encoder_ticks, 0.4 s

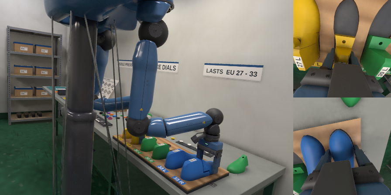R joints 30 -10 116 0 -106 -30, 332 -358 35, 1 0 -100, 0 -100 0, 73. L joints -52 -18 122 0 -105 50, 228 24 34, 0 0 -100, -4 -100 0, 46. Torso joints 756. Base. Camera -384 -830 436, 59 79 -15, 80 -59 9
2387,1934,3368,2052,844,1707,73,1451,1848,3438,2046,856,2616,46,756,0,0,2048

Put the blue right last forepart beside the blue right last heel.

2386,1933,3358,2052,854,1708,63,1449,1844,3431,2046,867,2618,36,756,0,0,2048
